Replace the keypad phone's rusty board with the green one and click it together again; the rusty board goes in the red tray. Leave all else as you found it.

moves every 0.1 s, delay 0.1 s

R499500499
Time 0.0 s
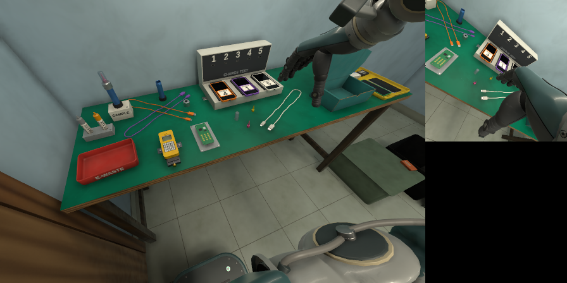C550 R550553336499600500465499594096t515488623i521606624m504606625r487607622l472604602e611517250

hold
Ri501500500r500489501l500498501
Ri502500500m501500500r500458494l502476507
Rm502500500r502436467l506446496
Rm502500500r503449447l507439468
Ri501500500r502476456l504462454
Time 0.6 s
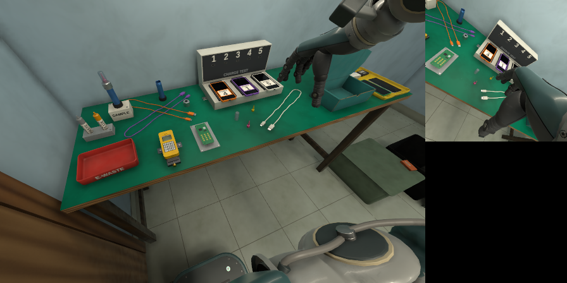C550 R550553336499600500465499594096t515488623i523605624m505606625r488551604l476564606e611517250

Rl502488463
Rl500500483
Rr500501495l501500494
Rr500500498
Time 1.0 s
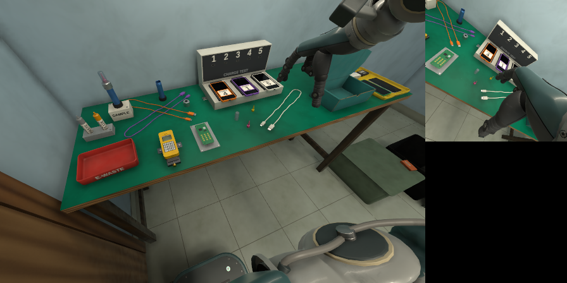C550 R550553336499600500465499594096t515488623i524605624m506606625r490539570l478539562e611517250

R499500500500499500500r500500498
R499502502500498501500r500500498
R499505504499497501500r500500498e506513509
R499508505499496502500e508520513
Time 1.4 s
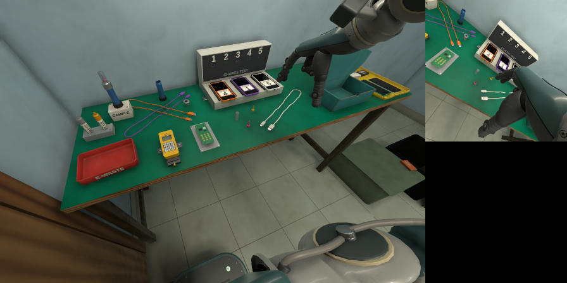C550 R550553337498600500463499593096t515488623i524605624m506606625r490540567l479539559e612519252

R498510507499494502500e508523516
R496513508499493503500e508526518
R494515510498491503500e507530523
R492518511498490503500e506534527
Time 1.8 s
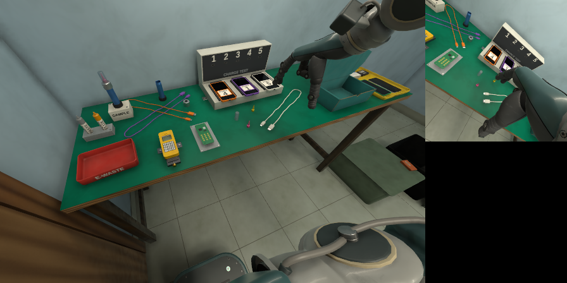C550 R549557340496600498457500590096t515488623i524605624m506606625r490540566l479539559e614526257

R488520512498488503500e504538530
R484522513498487503500e501538532
R480525513498485503500e497541535
R475526513498484503500e492542537
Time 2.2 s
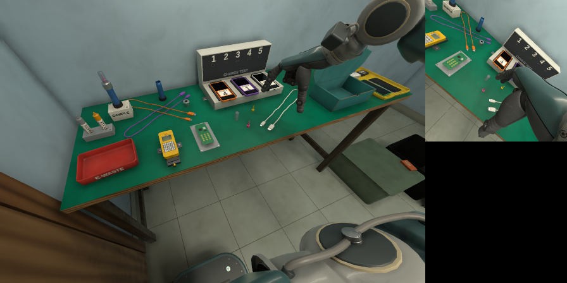C550 R544567345492599494441500581096t515488623i524605624m506606625r490540566l479539559e615545272

R469526512499482503500e487543540
R464526511499481502500e483541541
R459525510500480502500
R453524507500479502500
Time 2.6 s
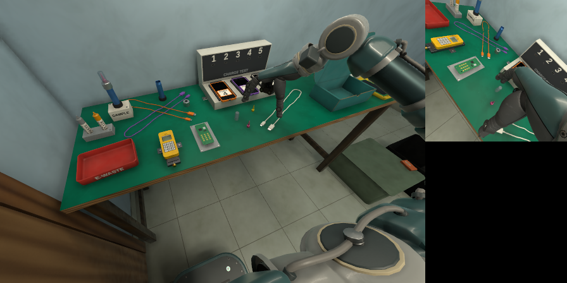C550 R531578350490599489422499563096t515488623i524605624m506606625r490540566l479539559e608562289

R450524504500478502500
R447521501501477501500
R444517498503477501500
R443515494503477501500
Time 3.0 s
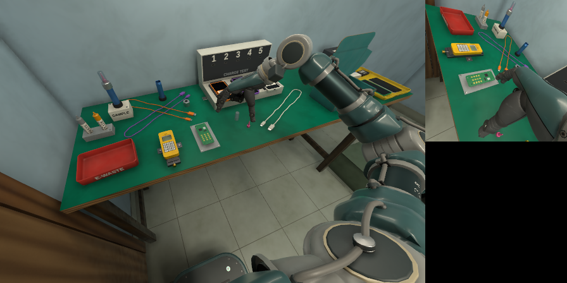C550 R514586352492599487408498540096t515488623i524605624m506606625r490540566l479539559e597573302

R443513492504477500500
R445510489504478500500
R446507487504479500500
R450505485504480500500
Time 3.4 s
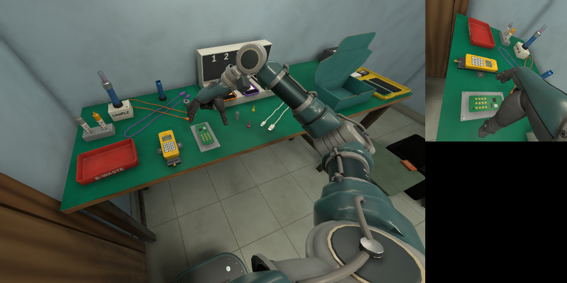C550 R489592349496599490400497505096t515488623i524605624m506606625r490540566l479539559e574582317

R454503484505481500500
R459502483505483500500e461506513
R464501483504485500500e464506510
R469500485504487500500e468503508
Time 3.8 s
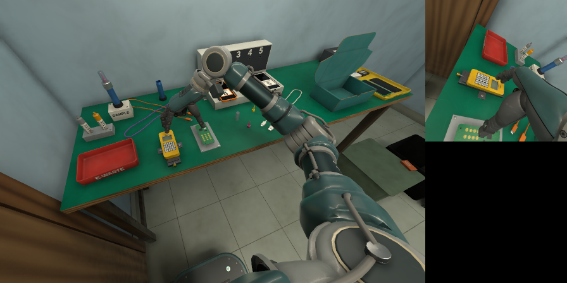C550 R473593343499600495402498482096t515488623i524605624m506606625r490540566l479539559e562584322

R475500488503490500500e475503505
R481500490503492500500
R487500492502495500500
R493499495501497500500
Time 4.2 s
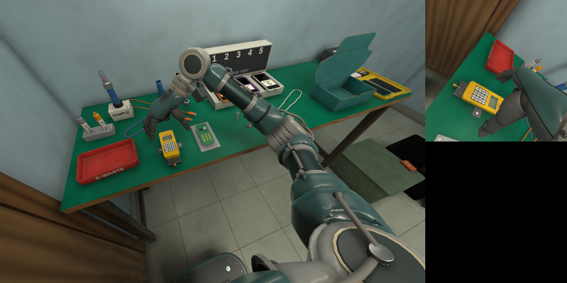C550 R462594338500600500406500465096t515488623i524605624m506606625r490540566l479539559e550585324

R497499497
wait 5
R499499498
hold
hold
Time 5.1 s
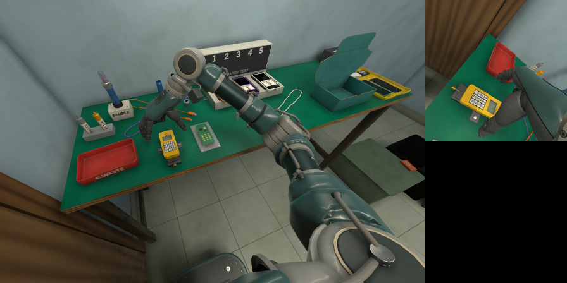C550 R460593338500600500407500464096t515488623i524605624m506606625r490540566l479539559e549585325

hold
R499503499t500504501i500493501m500496500
R499506499t500509501i500488501m500491500
R498508499t500511501i500486501m500488500
R498508500t500513500i500488500m500488500
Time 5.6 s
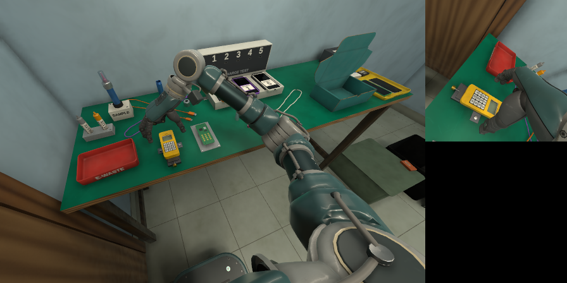C550 R460595338500600500407500464089t515494624i524596626m506600625r490540566l479539559e549586324

R498508500t500512500i500496500m500488500
R499508499t500506500i500496500m500495500
R499507499500499499500t500505500i500497500m500495500
R499507499t500505500i500498500m500499500
